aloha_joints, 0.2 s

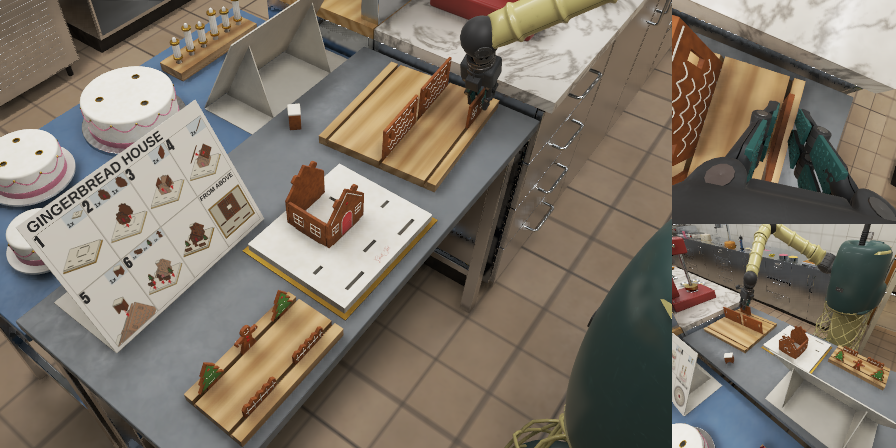R joints 132 43 29 104 -87 -67 -56, 757 -423 87, 10 -37 -92, -97 -24 -1, 24. Torso joints 604. Camera 65 692 1082, 48 -44 -76, -68 -73 -1
[2.297, 0.743, 0.501, 1.816, -1.512, -1.173, -0.978, 0.22, 0.604]

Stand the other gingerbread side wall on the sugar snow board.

[2.294, 0.743, 0.499, 1.816, -1.514, -1.169, -0.977, 0.22, 0.604]
